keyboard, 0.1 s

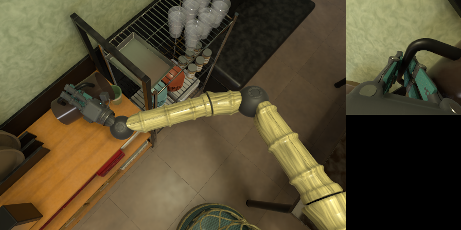R -322 822 339, -84 -9 54, 18 89 43, 15. Camera 938, 6 95 30, 100 -6 0

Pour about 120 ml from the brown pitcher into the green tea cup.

> d2 r2 w1 j1 x14
